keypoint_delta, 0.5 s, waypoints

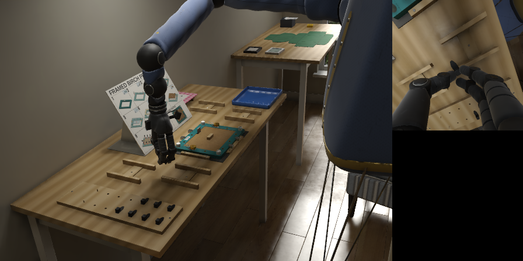R -158 680 1235, 0 100 -1, 51 -1 -86, 1, tips 0 -14 176, 15 13 178, -15 7 176. Base. Camera 773, -3 43 90, 100 6 0

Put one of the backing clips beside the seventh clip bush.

R624506648503500498499500506t500503499i500494498m500501500 B500500500
